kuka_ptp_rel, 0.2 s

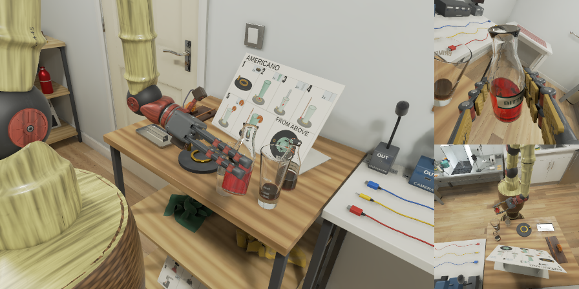R joints -12 15 33 129 -85 72 -34, 380 -195 175, 13 -94 -30, -83 -27 49, 54. Torso joints 256. Base. Camera -89 -467 535, 70 51 -50, 61 -79 6

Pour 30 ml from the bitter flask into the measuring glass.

PTP_REL {A1 -0.03, A2 2.05, A3 1.25, A4 -1.24, A5 -0.32, A6 0.14, A7 1.46}
GRIP(44.7)
